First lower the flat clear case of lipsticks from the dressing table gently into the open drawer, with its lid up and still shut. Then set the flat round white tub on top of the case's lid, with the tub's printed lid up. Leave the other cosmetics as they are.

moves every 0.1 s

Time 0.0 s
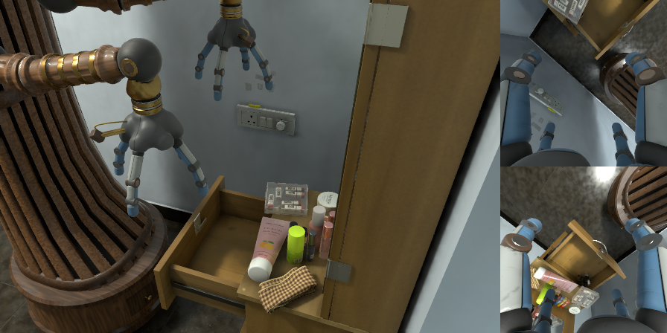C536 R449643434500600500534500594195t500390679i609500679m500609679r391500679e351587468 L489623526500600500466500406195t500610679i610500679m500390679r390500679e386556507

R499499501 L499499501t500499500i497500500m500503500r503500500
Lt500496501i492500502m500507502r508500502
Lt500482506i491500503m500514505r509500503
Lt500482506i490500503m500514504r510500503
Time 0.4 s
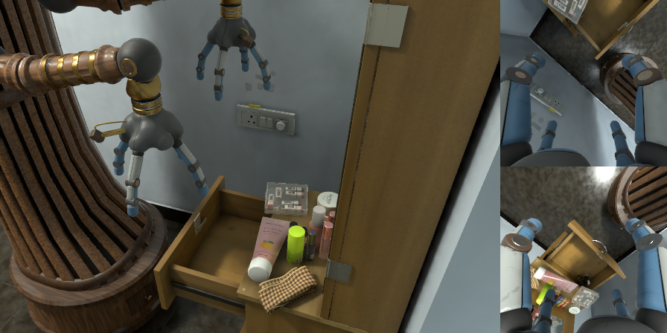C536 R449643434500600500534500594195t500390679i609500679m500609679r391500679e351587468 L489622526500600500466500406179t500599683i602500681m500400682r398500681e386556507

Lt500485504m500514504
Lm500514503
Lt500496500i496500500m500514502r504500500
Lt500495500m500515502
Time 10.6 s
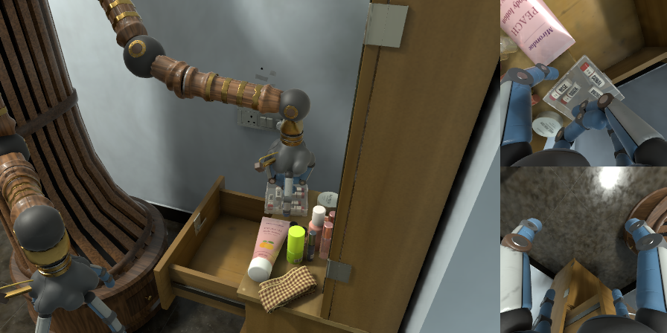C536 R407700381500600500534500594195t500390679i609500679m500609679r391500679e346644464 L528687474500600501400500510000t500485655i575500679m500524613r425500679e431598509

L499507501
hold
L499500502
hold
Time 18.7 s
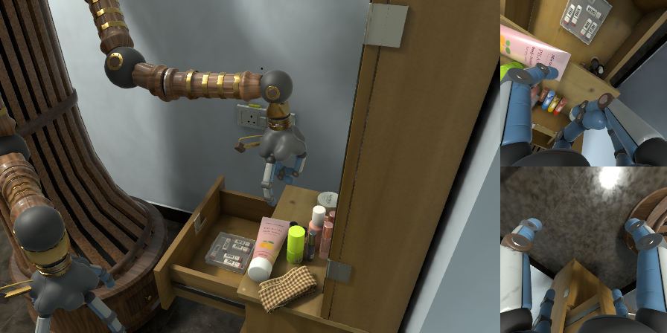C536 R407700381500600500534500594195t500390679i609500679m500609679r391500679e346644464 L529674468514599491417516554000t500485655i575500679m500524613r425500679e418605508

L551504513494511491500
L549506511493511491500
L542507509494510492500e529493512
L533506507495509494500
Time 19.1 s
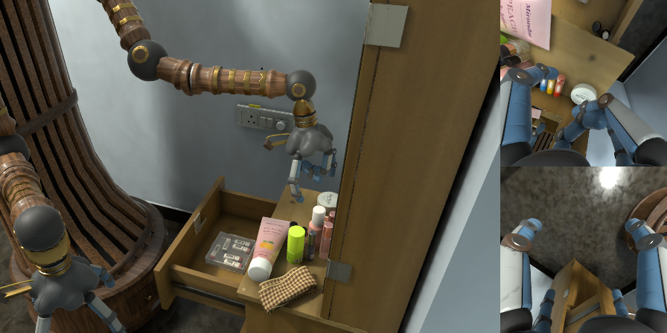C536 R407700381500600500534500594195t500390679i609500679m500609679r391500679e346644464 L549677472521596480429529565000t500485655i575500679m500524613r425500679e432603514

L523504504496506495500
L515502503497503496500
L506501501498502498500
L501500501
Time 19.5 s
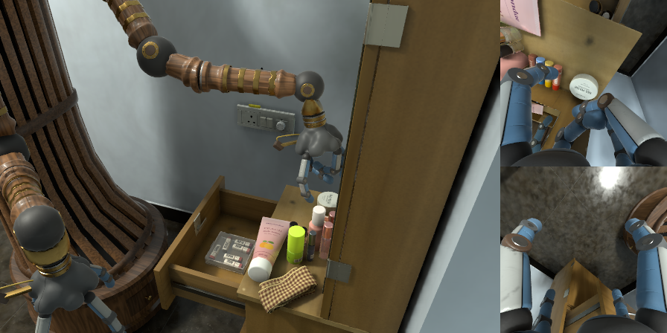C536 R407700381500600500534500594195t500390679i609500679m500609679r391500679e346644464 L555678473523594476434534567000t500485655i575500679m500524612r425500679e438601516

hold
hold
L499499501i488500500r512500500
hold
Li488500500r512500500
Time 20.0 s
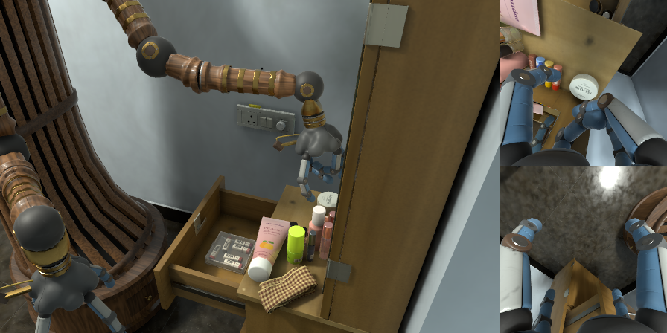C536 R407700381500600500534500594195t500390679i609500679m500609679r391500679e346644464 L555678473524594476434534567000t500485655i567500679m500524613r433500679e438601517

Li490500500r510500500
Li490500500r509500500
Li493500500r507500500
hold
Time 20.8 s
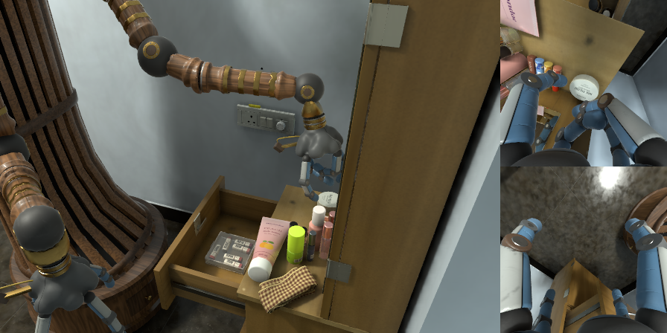C536 R407700381500600500534500594195t500390679i609500679m500609679r391500679e346644464 L556680472524594475436535569000t500485655i555500679m500524612r445500679e438601517

L505518496500506500500
L505518496500504500500
L503514497
L502509498
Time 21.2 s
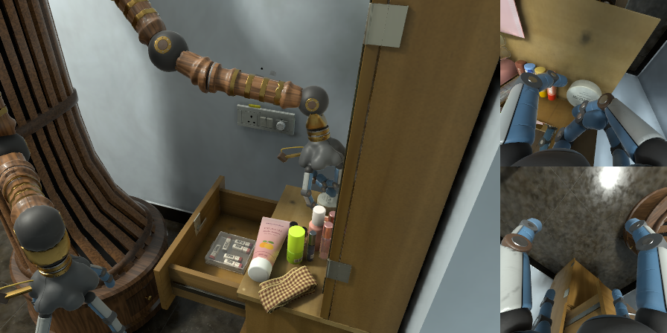C536 R407700381500600500534500594195t500390679i609500679m500609679r391500679e346644464 L558688470522594474440534572000t500485655i555500679m500524612r445500679e445599520

hold
L499500501
hold
hold
Li492500501r508500501
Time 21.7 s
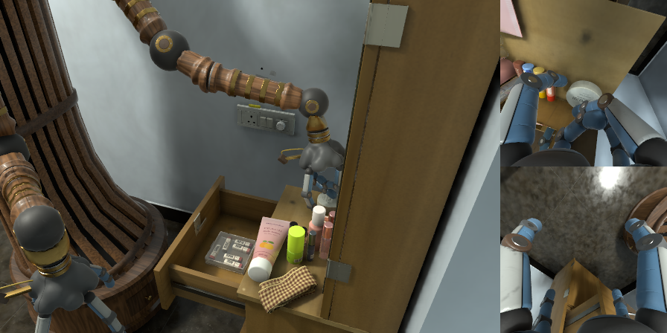C536 R407700381500600500534500594195t500390679i609500679m500609679r391500679e346644464 L558689470522594474440534572000t500485655i555500679m500524613r445500679e446599521

Li494500502r506500502
Li494500502r506500502
Li492500500r508500500
Li490500499r510500499
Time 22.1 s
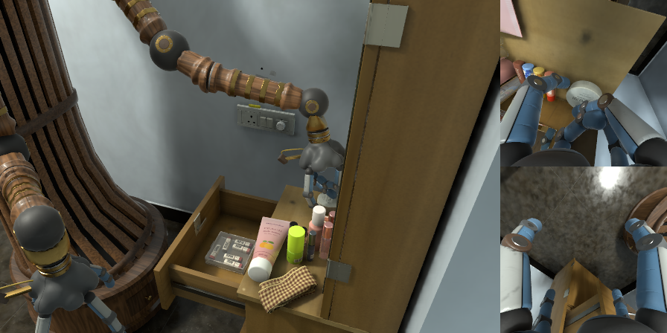C536 R407700381500600500534500594195t500390679i609500679m500609679r391500679e346644464 L558689470522594474440535572000t500484655i548500681m500524613r453500681e446599521

Li490500498r510500498
Lt500492490i490500498r510500498
Li490500498r511500498
Lt500492490i489500497
Li488500496
Li487500495
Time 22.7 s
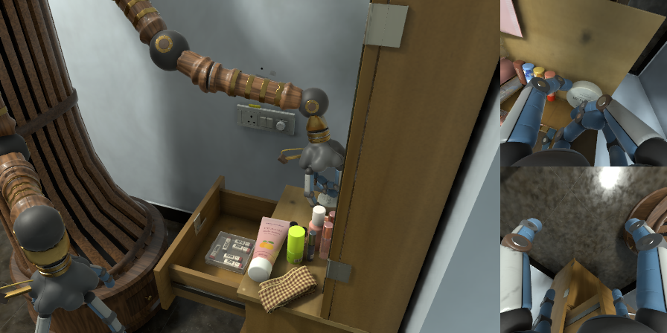C536 R407700381500600500534500594195t500390679i609500679m500609679r391500679e346644464 L558689470522594474440535572000t500482651i543500681m500523613r458500681e446599521

Lt500492491r510500497
L499498501t500492492i487500496
L498494502
L497489503
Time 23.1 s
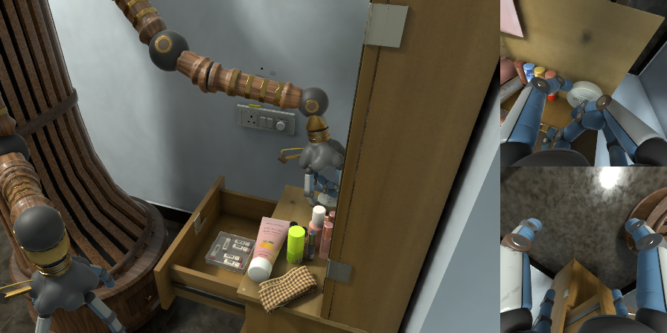C536 R407700381500600500534500594195t500390679i609500679m500609679r391500679e346644464 L558688470522594474440535572000t500482652i542500680m500523613r457500681e445599521

L495482504
L494478504
L495480503e494499493
L496486504e497497494
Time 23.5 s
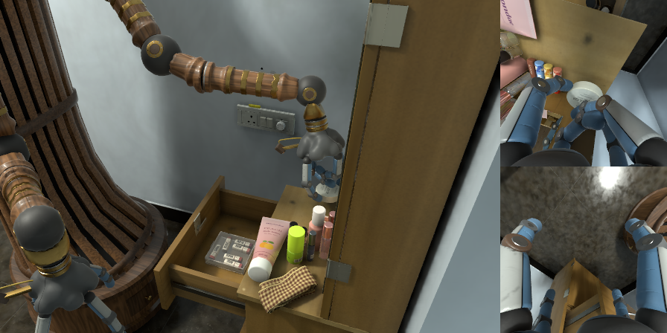C536 R407700381500600500534500594195t500390679i609500679m500609679r391500679e346644464 L556680471523594473440535572000t500482652i542500680m500523613r457500681e440601518

L498493502
hold
L499499501
hold
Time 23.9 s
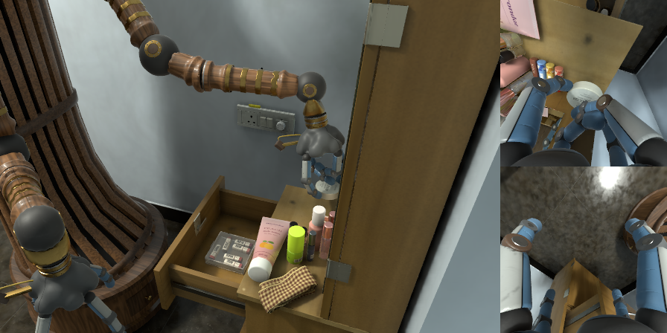C536 R407700381500600500534500594195t500390679i609500679m500609679r391500679e346644464 L556678471522594474440535572000t500482653i542500680m500523613r457500681e439600517

L499498501
hold
L497499501500499500500
L490499501500496500500
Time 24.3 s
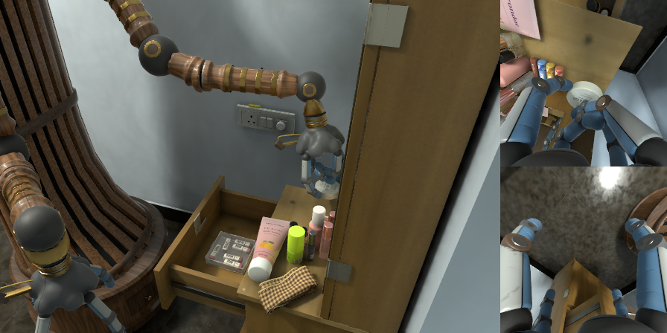C536 R407700381500600500534500594195t500390679i609500679m500609679r391500679e346644464 L555678471522594474439534572000t500482652i542500680m500523613r457500681e439601517

L481498501500492500500
L471498502500488500500
L464498502500485500500
L459498502500483500500
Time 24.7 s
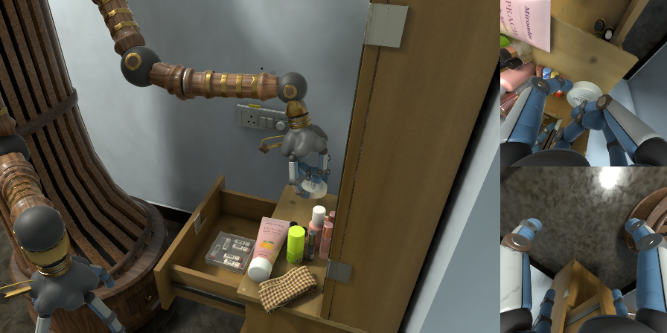C536 R407700380500600500534500594195t500390679i609500679m500609679r391500679e346644464 L544677472527594478428535560000t500482653i542500680m500523612r457500681e424609515

L457498502500482500500e455517495
L457499502500482501500e457513496
L458500500500482501500e461511499
L461500499501481501500e465508500
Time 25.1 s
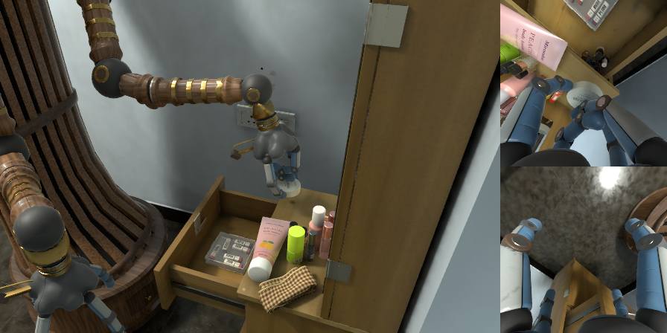C536 R407700381500600500534500594195t500390679i609500679m500609679r391500679e346644464 L525677472532594485414535538000t500482651i542500680m500523613r457500681e403616514

L462502496501481501500e468505498
L461504492501482501500
L459506486501482501500
L458510479501482501500
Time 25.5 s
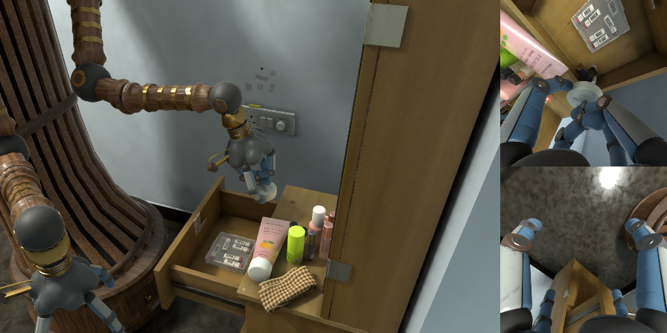C536 R407700381500600500534500594195t500390679i609500679m500609679r391500679e346644464 L508679469534594495407534513000t500482652i541500680m500523612r457500681e389619514

L459515474500482500500
L463520472500482500500e483490488
L470527474500485501500
L477535480500490501500
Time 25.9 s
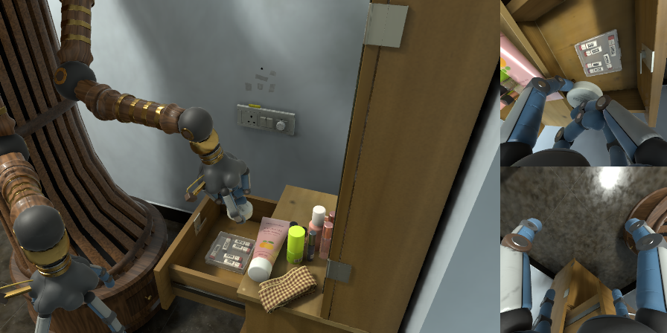C536 R407700380500600500534500594195t500390679i609500679m500609679r391500679e346644464 L493688457534594504407534488000t500482651i541500680m500523613r457500681e381616511

L485541488500495500500
L492543495
L497541500
L499534501
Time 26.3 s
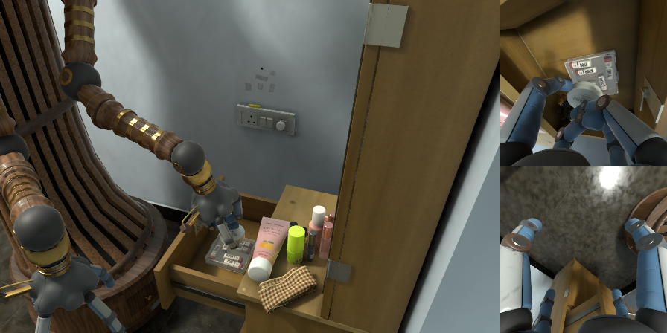C536 R407700381500600500534500594195t500390679i609500679m500609679r391500679e346644464 L488707453534594506407534484000t500482652i541500680m500523612r457500681e384617512

L500526501e511499499
L500518501e508498498
L500511501e507500500
L499507501
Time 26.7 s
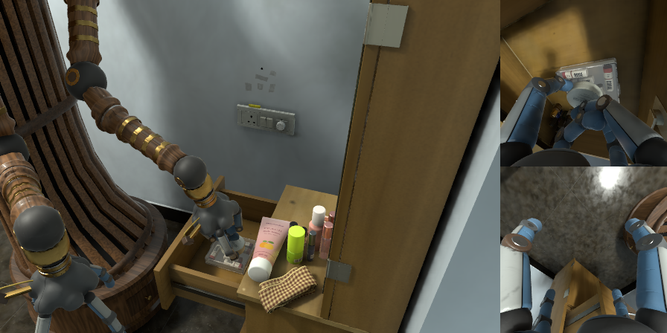C536 R407700380500600500534500594195t500390679i609500679m500609679r391500679e346644464 L488716453534594506407534484000t500482652i541500680m500523612r457500681e388617512

L499504501
hold
hold
hold
Lt500493491i508500500r492500500
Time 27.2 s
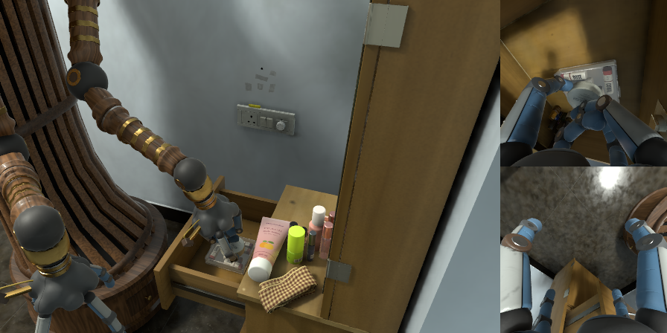C536 R407700381500600500534500594195t500390679i609500679m500609679r391500679e346644464 L488718453534594505407534484000t500482652i541500680m500523612r457500681e388618513

Li507500499r493500499
L500499501
Lt500492492i507500500r493500499
Lt500492492i505500500r494500499
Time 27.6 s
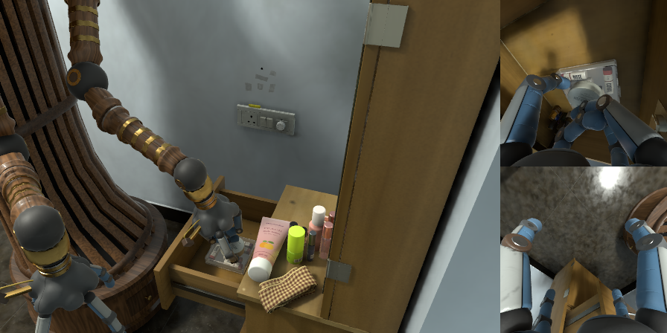C536 R407700381500600500534500594195t500390679i609500679m500609679r391500679e346644464 L488718453534594505407534484000t500482651i549500679m500523612r450500680e388618513

Lt500492491
Lt500493491r498500499
hold
Lt500493490i500500499
Lt500493491
hold
Lt500493492
L499498501t500492493
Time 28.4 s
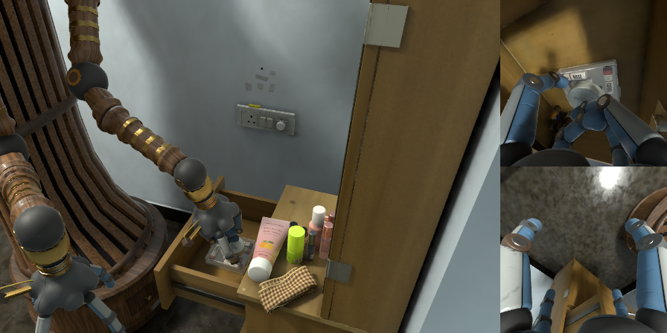C536 R407700381500600500534500594195t500390679i609500679m500609679r391500679e346644464 L488718453534594505407534484000t500482651i552500679m500524612r445500679e388618513

L499493501t500492492
L500486501t500492490
L500476501t500493491
L499467501t500493491
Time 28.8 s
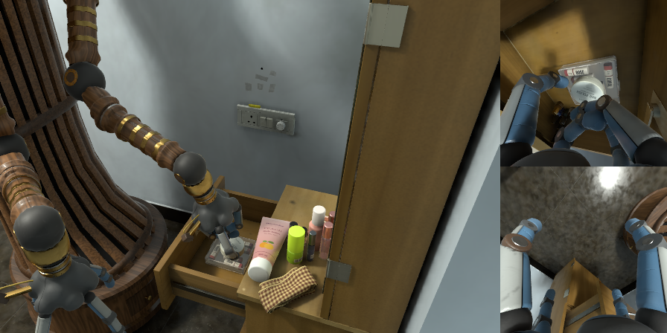C536 R407700381500600500534500594195t500390679i609500679m500609679r391500679e346644464 L489712453534594505407534484000t500481650i552500679m500523612r445500679e386618513

L499459501t500493490
L499454501t500493491e489492490
L498453502t500493492
L495453505
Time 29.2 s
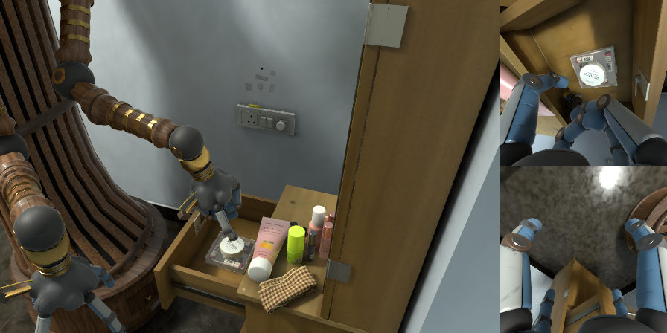C536 R407700381500600500534500594195t500390679i609500679m500609679r391500679e346643464 L488692454534594504407534484000t500482651i552500679m500524611r445500679e379616511

L492454509501499500500t500492493
L489456512t500492492
L488463514t500492490e485497498
L488470514t500493491
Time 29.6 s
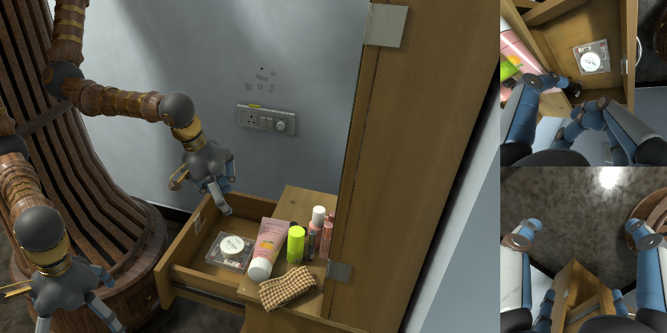C536 R407700381500600500534500594195t500390679i609500679m500609679r391500679e346644464 L484674458534594505407534484000t500481651i552500679m500523612r445500679e372616511

L490479510t500493491
L493487508t500493491
L497494505
Lt500493492
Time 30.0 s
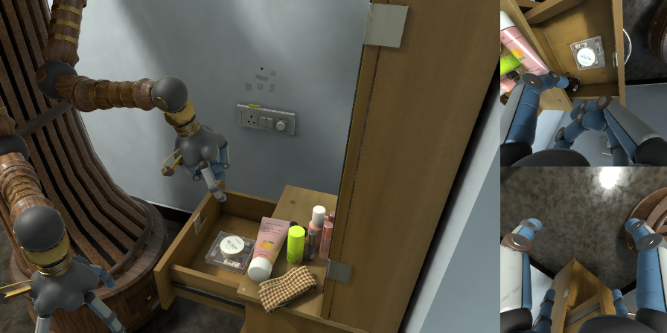C536 R407700381500600500534500594195t500390679i609500679m500609679r391500679e346644464 L481667461534594505407534484000t500481650i552500679m500524611r445500679e369616512

hold
Lt500493493
Lt500492492
Lt500492490
Lt500493491
Lt500493491
Lt500493491
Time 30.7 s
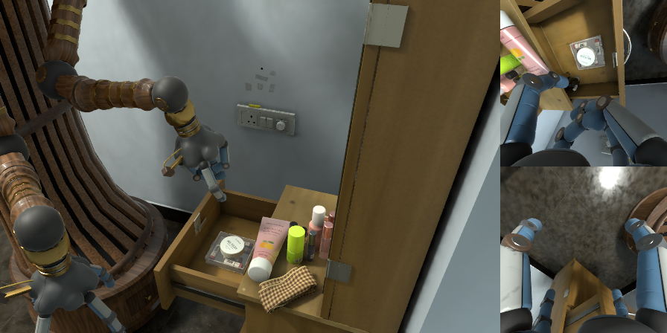C536 R407700381500600500534500594195t500390679i609500679m500609679r391500679e346644464 L481668461534594506407534484000t500481650i552500679m500524611r445500679e369616512

hold
Lt500493492
hold
Lt500493493
Lt500492492
Lt500492490
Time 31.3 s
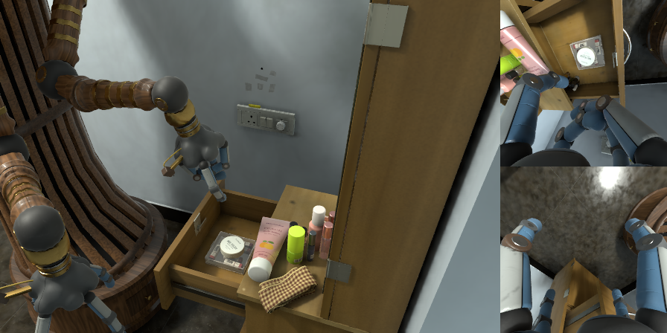C536 R407700381500600500534500594195t500390679i609500679m500609679r391500679e346644464 L481668461534594506407534484000t500481651i552500679m500523612r445500679e369616512

Lt500493491
Lt500493491
Lt500493491
hold
Lt500493492
hold
Lt500493493
Lt500492492
Lt500492490
Lt500493491
Lt500493491
Lt500493491
hold
Lt500493492
hold
Lt500493493
Lt500492492
Lt500492490
Lt500493491
done
